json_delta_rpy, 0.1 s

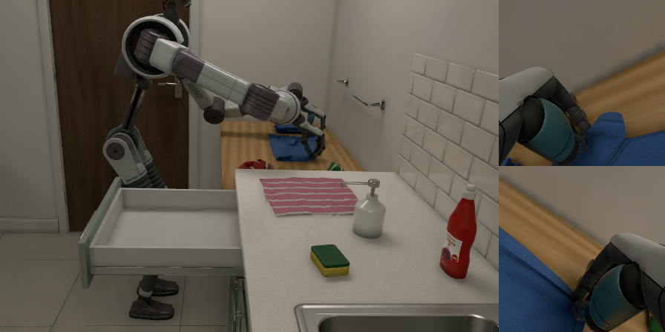R 755 12 839, 5 0 -100, 100 -1 5, 0, tips 22 50 151, 29 69 153, 6 70 153. L 824 306 856, 4 0 -100, -99 -16 -4, 0, tips 23 -51 151, 30 -71 154, 6 -69 153. Base. Camera 317 -2087 1503, 6 94 -33, 100 -5 5

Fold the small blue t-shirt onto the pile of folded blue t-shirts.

{"right": {"position": {"x": -0.3, "y": 0.1, "z": 2.5}, "thumb": {"thumb_x": -0.1, "thumb_y": 1.2, "thumb_z": 0.2}}, "left": {"position": {"x": -2.3, "y": -0.3, "z": 4.0}, "middle": {"middle_x": 0.0, "middle_y": 0.7, "middle_z": -1.0}}}
